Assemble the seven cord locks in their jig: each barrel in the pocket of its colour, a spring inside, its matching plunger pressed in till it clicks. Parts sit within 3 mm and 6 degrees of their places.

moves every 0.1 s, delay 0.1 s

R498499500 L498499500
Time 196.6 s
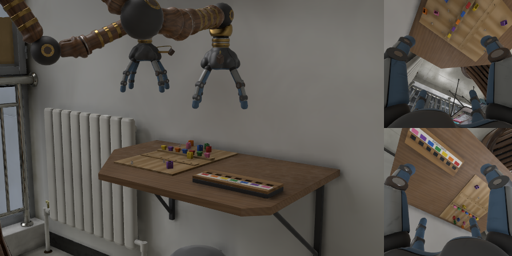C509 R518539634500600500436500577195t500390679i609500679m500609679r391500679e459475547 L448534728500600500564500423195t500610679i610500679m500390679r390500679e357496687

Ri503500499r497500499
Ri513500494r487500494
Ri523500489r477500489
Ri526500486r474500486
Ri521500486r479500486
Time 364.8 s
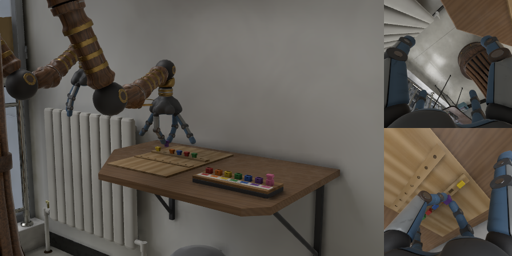C509 R470584708500600500563500577012t500485679i638500665m500516679r361500664e428534614 L382560747500600500587500451195t500610679i610500679m500390679r390500679e343526657

R529491455r501500500
R530497453r499500500e495504482
R530500453e496503483
R530500453e496503485
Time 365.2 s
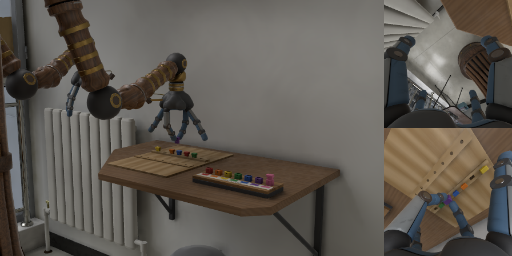C509 R482579690500600501563499577012t500485679i638500665m500516679r362500664e424536606 L382560747500600500587500451195t500610679i610500679m500390679r390500679e344526657

R529499453r498500498e497502487
R529499454
R530499454
R530499454
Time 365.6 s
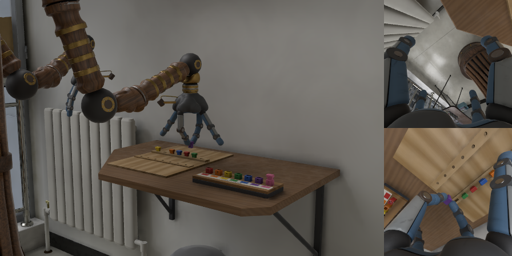C509 R495579669500600501563500577012t500485679i638500665m500516679r363500665e421538600 L382560747500600500587500451195t500610679i610500679m500390679r390500679e344526657

R529499454
R529499454499499499500
R530499454
R530499454
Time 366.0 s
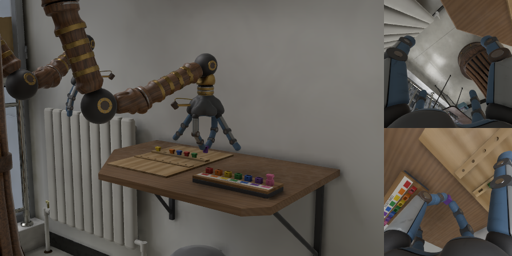C509 R508580649500600500563500578012t500485679i638500665m500516679r364500666e422538596 L382560747500600500587500451195t500610679i610500679m500390679r390500679e344526657

R530498454e516495485
R529498454500500500500e517494483
R529498453e517493484
R529499454e518492485
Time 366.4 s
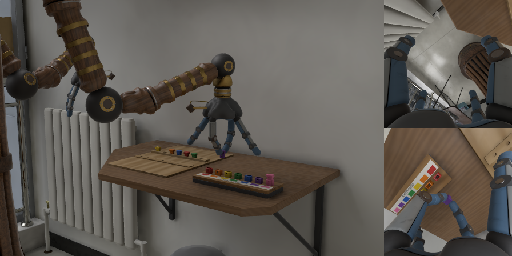C509 R523580626500600501562500578012t500485679i638500665m500516679r364500666e429535588 L382560747500600500587500451195t500610679i610500679m500390679r390500679e344526657

R529499454e519491484
R529498455
R528499456
R526500459
